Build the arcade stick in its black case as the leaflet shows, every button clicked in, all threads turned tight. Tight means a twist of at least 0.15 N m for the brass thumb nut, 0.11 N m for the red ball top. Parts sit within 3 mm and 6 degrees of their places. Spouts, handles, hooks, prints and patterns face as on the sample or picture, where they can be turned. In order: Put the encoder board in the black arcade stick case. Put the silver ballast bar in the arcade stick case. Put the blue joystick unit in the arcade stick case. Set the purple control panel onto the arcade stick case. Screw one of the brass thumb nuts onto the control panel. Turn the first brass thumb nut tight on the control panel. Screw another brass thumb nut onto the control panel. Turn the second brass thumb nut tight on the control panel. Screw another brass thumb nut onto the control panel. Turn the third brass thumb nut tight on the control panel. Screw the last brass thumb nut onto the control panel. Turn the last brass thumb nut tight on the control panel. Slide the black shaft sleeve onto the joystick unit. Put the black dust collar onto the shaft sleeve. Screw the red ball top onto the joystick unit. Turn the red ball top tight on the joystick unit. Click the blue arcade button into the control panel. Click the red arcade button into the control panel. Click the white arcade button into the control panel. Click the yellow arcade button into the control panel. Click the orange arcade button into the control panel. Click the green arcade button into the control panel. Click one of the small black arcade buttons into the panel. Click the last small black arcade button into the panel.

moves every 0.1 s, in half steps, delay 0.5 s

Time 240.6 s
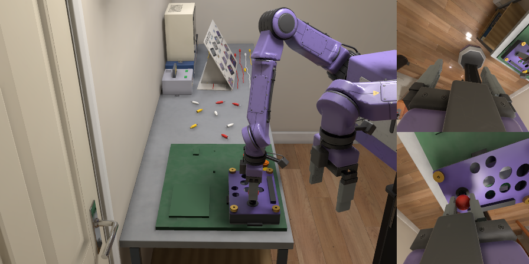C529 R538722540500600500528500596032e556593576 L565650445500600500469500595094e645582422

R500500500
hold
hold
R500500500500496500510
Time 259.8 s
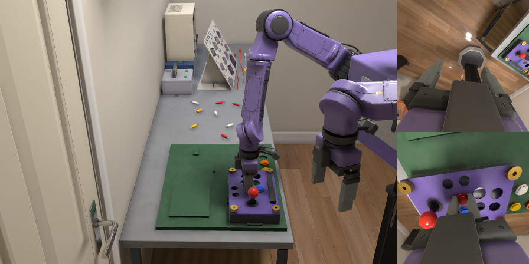C529 R535729559499600500499500600023e553596585 L566650445500600500469500595094e645582422

R507466551500506500500
R514468588499508502500e525466569
R520482630500510500500e525472590
R522498656500512500500e525484600
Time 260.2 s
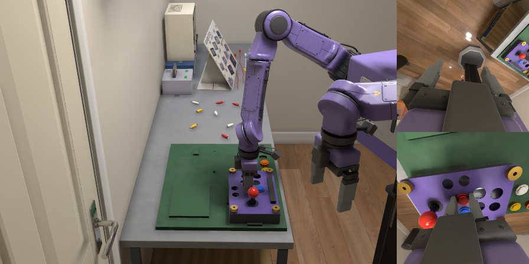C529 R535729559500600500499500600029e553596586 L565650445500600500469500595094e645582422

R522520664500514500500e519500595
R523538657500514500500
R519552622
R515556581503508500500
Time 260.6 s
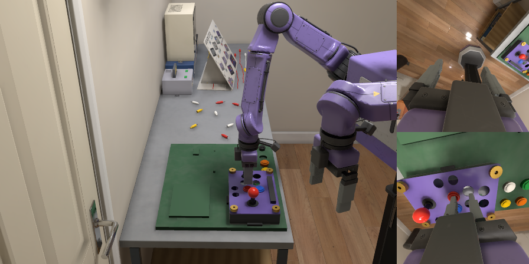C529 R537724574500600500504500600029e556591595 L566650444500600500469500595094e645582422

R508546543
R501530520
hold
R500506503500500500500
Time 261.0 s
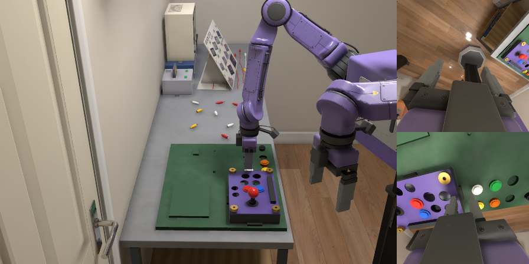C529 R540728595500600499510501599029e558593609 L565650445500600500469500595094e645582422

hold
hold
hold
hold
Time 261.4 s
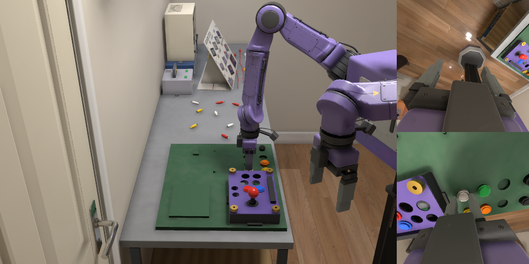C529 R541735600500600500512500599029e555597608 L565650444500600500469500595094e645582422

R500508500
R501516498
R503520500
R503520500
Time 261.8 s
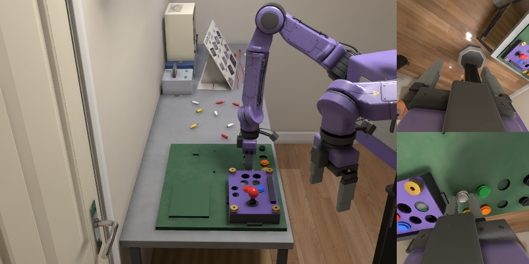C529 R541735601500600500512500599029e555597608 L565650445500600500469500595094e645582422

hold
hold
hold
hold
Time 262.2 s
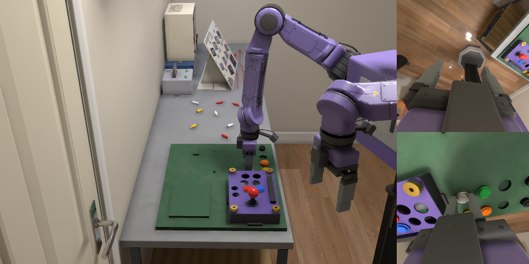C529 R541737601500600500512500599029e553599606 L565650445500600500469500595094e645582422

hold
R500502500500500500471
hold
hold
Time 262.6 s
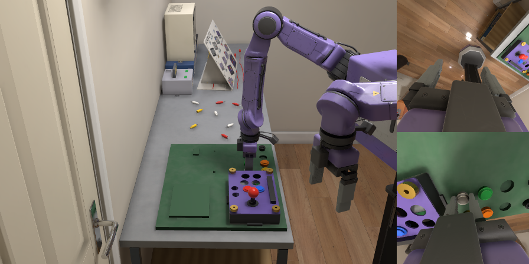C529 R541738601500600500512500599029e552600605 L565650445500600500469500595094e645582422

hold
hold
hold
R500500500
R500484500
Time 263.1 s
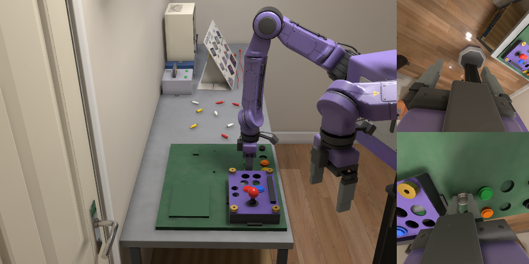C529 R541738601500600500512500599023e552600605 L565650445500600500469500595094e645582422

R500464497500502500500
R500432484500512500500
R504410464500526500500
R508406423500548500500e551424478
R510418384500564500500
R512446360501574498500
R512474357501576498500
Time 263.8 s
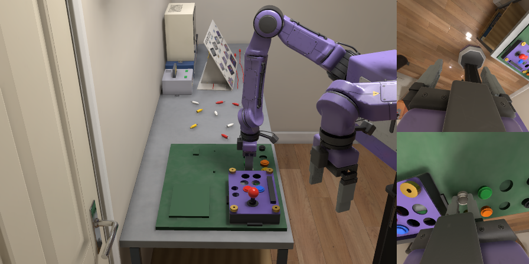C529 R541735600500600500513500599023e555596607 L565650445500600500469500595094e645582422

R514504383498564499500
R511524417497550500500
R506528453497530500500
R503524479
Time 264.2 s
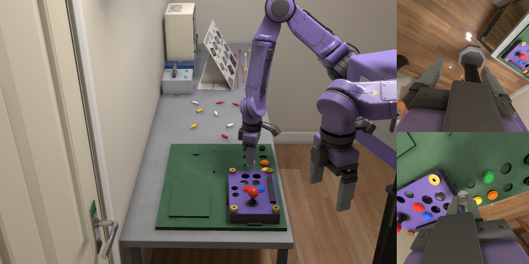C529 R542721588499600500538500592023e562584599 L565650445500600500469500595094e645582422

R501516493
hold
hold
hold
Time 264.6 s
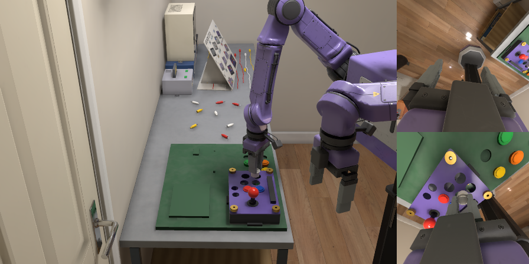C529 R543721570500600501567499574023e561585582 L565650444500600500469500595094e645582422

hold
hold
hold
R500502500
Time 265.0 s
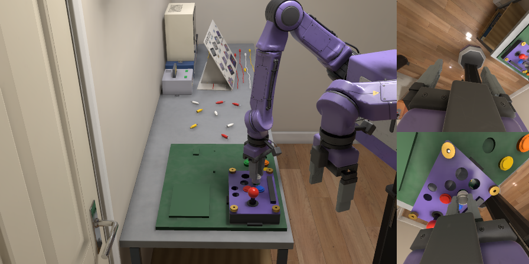C529 R544723568500600500570500571023e560587581 L565650445500600500469500595094e645582422

R501506498
R501510498
R500512500
R500514500
R500516500
R501518498
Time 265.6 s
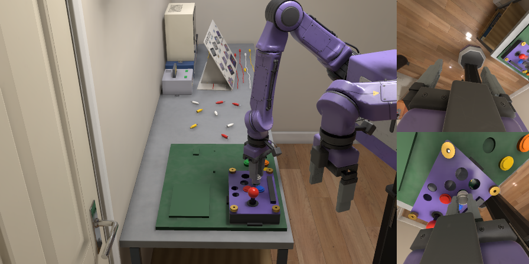C529 R544723568500600500570500571023e560587580 L565650445500600500469500595094e645582422

R500516500
R500514500
R500516500
R500516500
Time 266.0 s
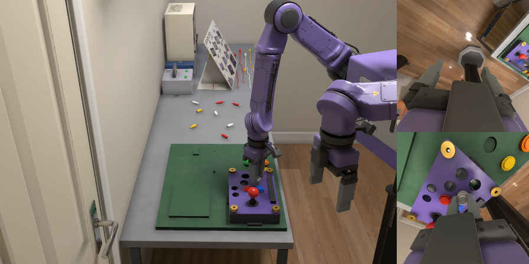C529 R544725568500600500570500571023e559589579 L565650445500600500469500595094e645582422

R501516498
R501518498
R501524498
R500528500
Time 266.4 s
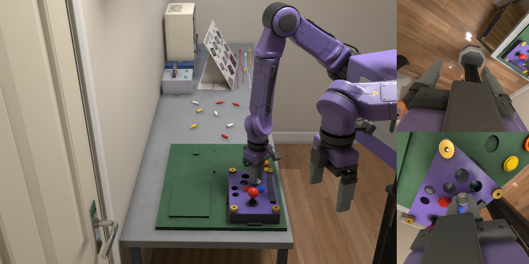C529 R543728568500600500570500571023e557591577 L565650445500600500469500595094e645582422

R501528498
R501528498
hold
R494502500500500500500
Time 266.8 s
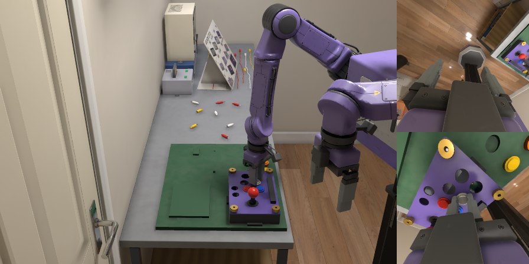C529 R543729568499600500570500572023e557591577 L566650445500600500469500595094e645582422

R498502499498500499500
hold
hold
L500500500
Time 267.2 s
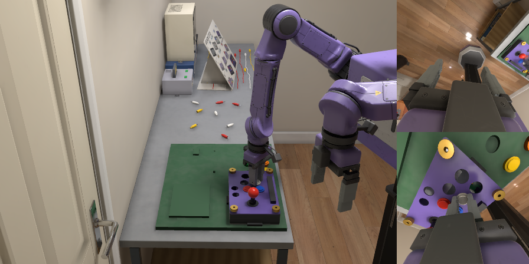C529 R543729568499600501570500571023e557592576 L566650445500600500469500595094e645582422

hold
R498502499500500500510
R501502498498500499506
hold
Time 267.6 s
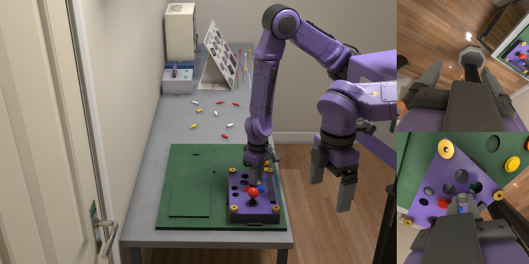C529 R543729568500600500570500572023e557591577 L565650445500600500469500595094e645582422

R501504498500500500497
hold
R502494501500502500500
R503480505
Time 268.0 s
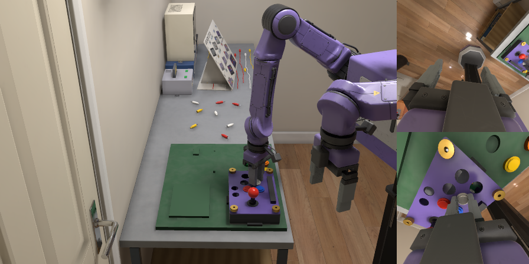C529 R543729568500600500570500572032e557591577 L565650445500600500469500595094e645582422

R509466526500504500500
R521460555500508500500
R538472591500510500503
R552492618500514500500
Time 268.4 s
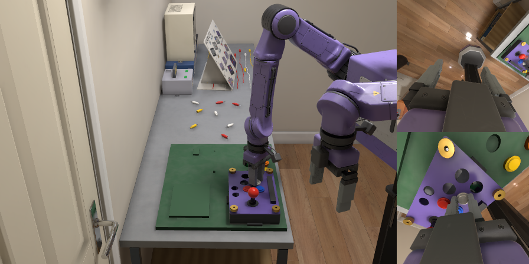C529 R543729568500600500570500572026e557591577 L565650445500600500469500595094e645582422

R555518629500514500500
R553542625500514500500
R543556600501512498500
R529558570501508498500
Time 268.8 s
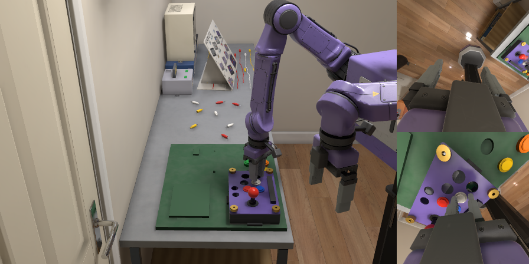C529 R545724573500600500572500569026e560586583 L565650444500600500469500595094e645582422

R516548540
R507534519
R503520505
hold
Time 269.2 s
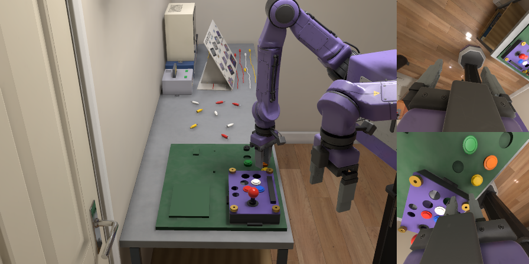C529 R554727593500600499577501564029e557589592 L565650445500600500469500595094e645582422

hold
hold
hold
R500506500
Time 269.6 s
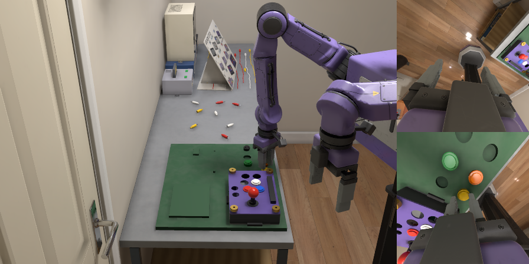C529 R556735600500600500579500562029e553596592 L565650445500600500469500595094e645582422

R503514500500502500500
R503518500
R503516500e489520482
R500512500e492514488
R500506500
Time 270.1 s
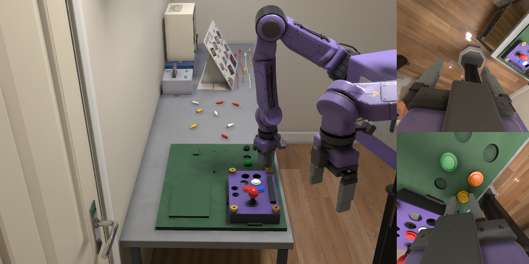C529 R556735600500600500579500562029e552597592 L565650445500600500469500595094e645582422

hold
hold
hold
R500502500500500500471
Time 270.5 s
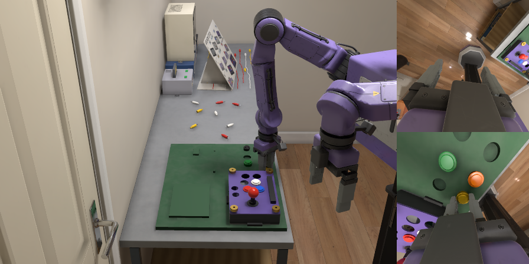C529 R557738600500600500579500561029e550600590 L565650445500600500469500595094e645582422

hold
hold
hold
hold
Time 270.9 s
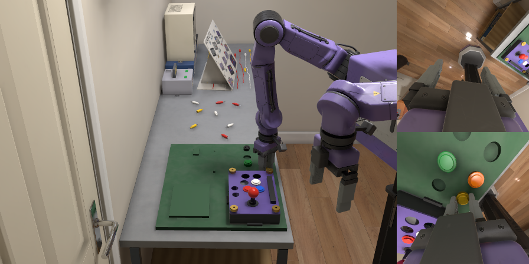C529 R557738600500600500579500561029e550600590 L565650445500600500469500595094e645582422

hold
R502498501
R502486501
R500468500
R494442492500496500500
R486422480500492500500
R467416453500486500500
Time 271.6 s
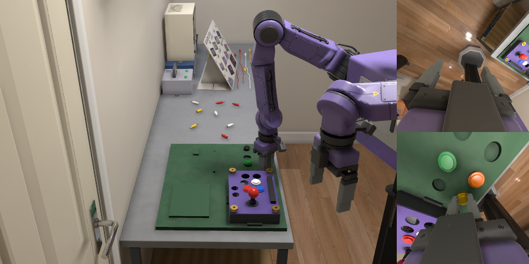C529 R557738600500600500579500561023e550600589 L565650445500600500469500595094e645582422

R445420426500482500500
R426438402500478500500
R415454387500476500500
R413476386500476500500
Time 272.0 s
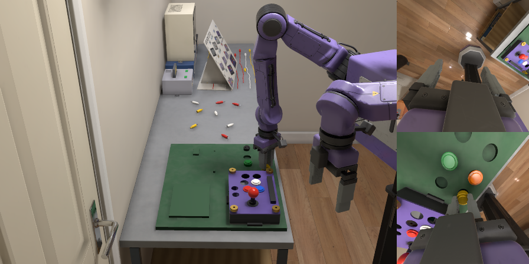C529 R556731599500600500578500563023e555592592 L565650445500600500469500595094e645582422

R420496394500476500500
R441514418497480500500e469534481
R460526445497486500500e469536484
R479526469e475528489
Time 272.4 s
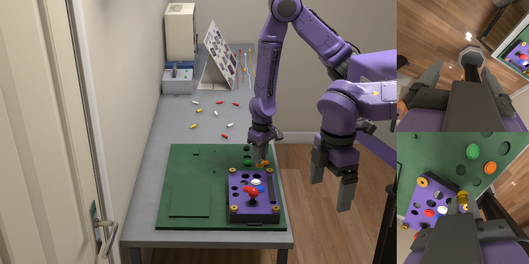C529 R544719583500600501569500572023e563583593 L565650445500600500469500595094e645582422

R490520487499496502500e484520491
R495512496e491510495
R500508500
R500504500
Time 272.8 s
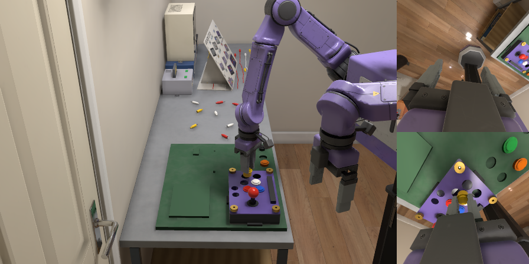C529 R535720571500600500562499579023e559587589 L565650444500600500469500595094e645582422

hold
hold
hold
hold
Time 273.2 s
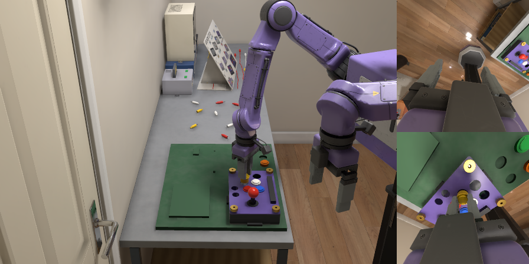C529 R534723569500600500561500580023e557590588 L565650445500600500469500595094e645582422

R500502500
R498508499
R498512499
R500514500
R500514500
R500514500
R500514500
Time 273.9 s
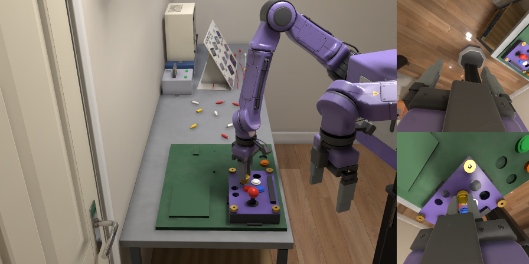C529 R534723569500600500561500580023e557590588 L565650445500600500469500595094e645582422

R500516500
R500516500
R500516500
R500514500
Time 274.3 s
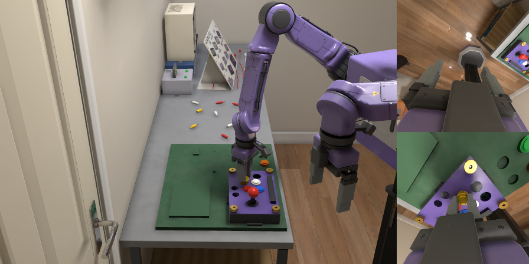C529 R533726569500600500561500580023e555592587 L565650445500600500469500595094e645582422

R502516501
R502520501
R502526501
R502530501
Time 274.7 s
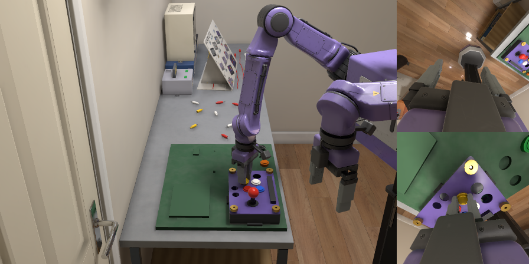C529 R533728569500600500561500580023e554594585 L565650445500600500469500595094e645582422

hold
hold
hold
R494504500500500500500 L492502501
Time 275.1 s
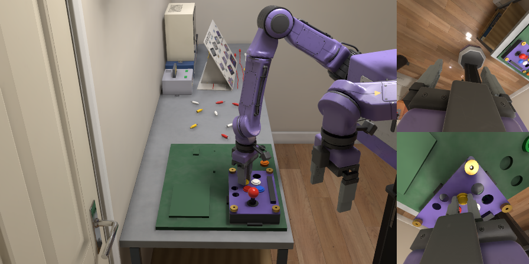C529 R533729569499600500561501580023e554594585 L566650445500600500469500595094e645582422

R497504500498500499500
hold
hold
R497504500500500500500
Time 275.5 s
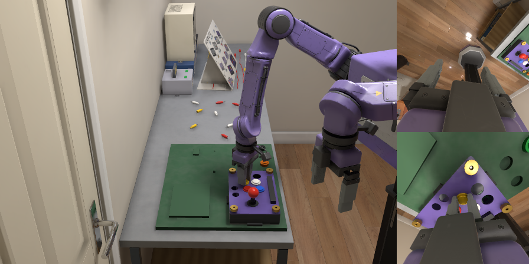C529 R533729569499600500561501580023e554594584 L566650444500600500469500595094e645582422

hold
R497500500
hold
hold
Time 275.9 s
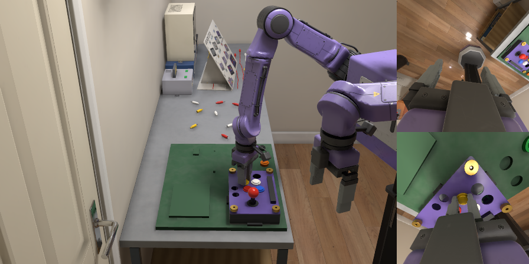C529 R533729569499600500561500580023e554594585 L565650445500600500469500595094e645582422

hold
hold
R500500500
hold
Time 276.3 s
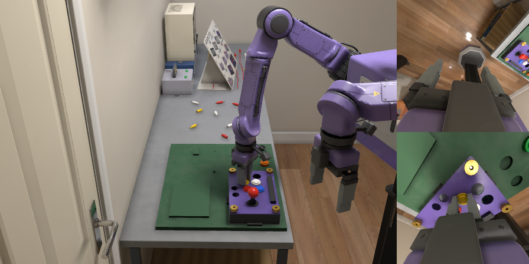C529 R533729569500600500561500579023e554594585 L565650445500600500469500595094e645582422

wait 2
R500500500500500500510
R500500500500500500506
R502498501
R502490504500502500500
R508480515500506500500
R521478540500512500500
R538482569500518500500
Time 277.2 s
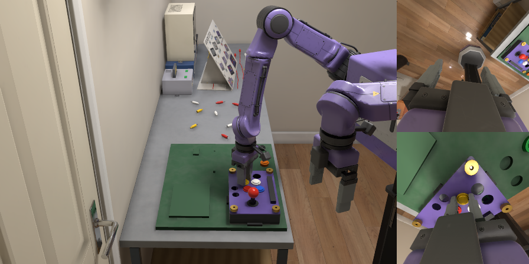C529 R533729569500600500561500579032e554594585 L565650445500600500469500595094e645582422

R555492602500524500500
R568502624500528500500
R574512638500532500500
R576520639501532498500
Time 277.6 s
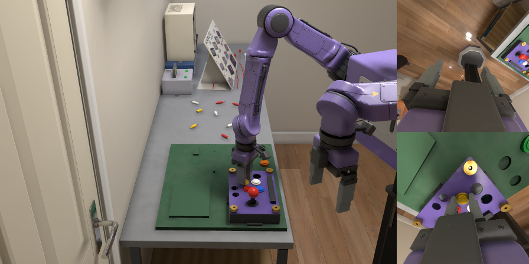C529 R534727570500600500562500578029e556591586 L565650444500600500469500595094e645582422

R574528635501532498500
R566534620501528498500
R551538594501524498500
R536538565500518500500
